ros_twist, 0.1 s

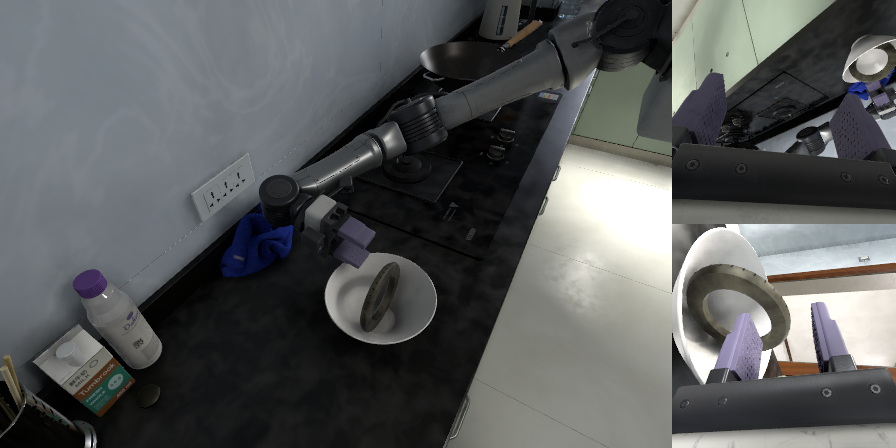R 514 -483 146, 0 98 -19, 0 19 98, 46. L 450 -16 266, -6 -45 -89, 63 -71 32, 94. Base. Camera 901 -256 630, -59 -42 -69, -54 84 -5

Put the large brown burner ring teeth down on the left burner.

right_twist: {linear: {x: 0.038, y: 0.033, z: -0.021}, angular: {x: 0.00, y: 0.00, z: 0.00}}
right_gripper: {position: 0.046}
left_twist: {linear: {x: 0.000, y: 0.000, z: 0.000}, angular: {x: 0.00, y: 0.00, z: 0.00}}
left_gripper: {position: 0.094}
cmd_vel: {linear: {x: 0.000, y: 0.000}, angular: {z: 0.00}}
